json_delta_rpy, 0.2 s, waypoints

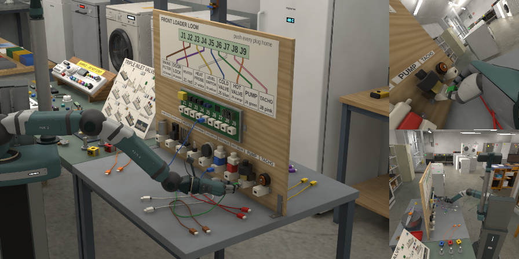R 305 813 80, -31 94 -16, 95 31 -5, 4, tips 12 34 124, 15 60 126, 7 45 63. Base. Camera 2172 93 995, -90 27 -33, 29 96 -1

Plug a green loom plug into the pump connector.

{"arm": {"position": {"x": -3.6, "y": 2.4, "z": -0.2}, "rotation": {"roll": 0.1, "pitch": 0.0, "yaw": 0.2}, "grip": 0.00, "thumb": {"thumb_x": 8.0, "thumb_y": 39.0, "thumb_z": -20.0}, "index": {"index_x": 9.0, "index_y": -39.0, "index_z": -22.0}, "middle": {"middle_x": -0.1, "middle_y": 0.0, "middle_z": 0.1}}}
